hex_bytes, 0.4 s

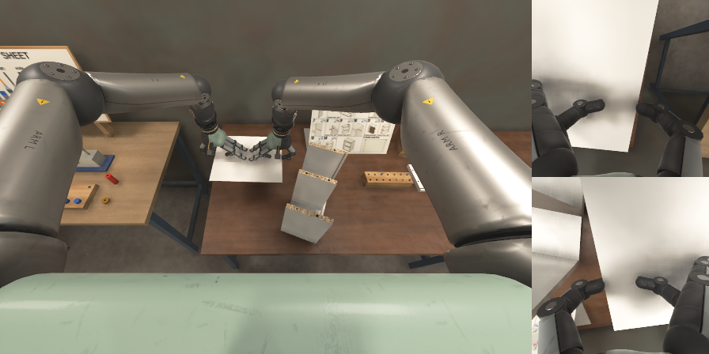R 43 632 493, -6 100 0, -100 -6 5, 40, tips 0 -30 129, 23 101 131, 0 28 130, -23 103 129. L -188 633 507, 5 100 -1, -100 5 3, 40, tips 0 30 129, 23 -103 129, 0 -28 131, -23 -103 129. Base. Head 0 57. Camera 812, 0 84 54, 100 0 0

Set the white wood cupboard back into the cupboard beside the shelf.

7FD82A660800800800CB98008008008008008008008008008008008008017E965E800800800CBF800800800800800800800800800800800800800800800800800
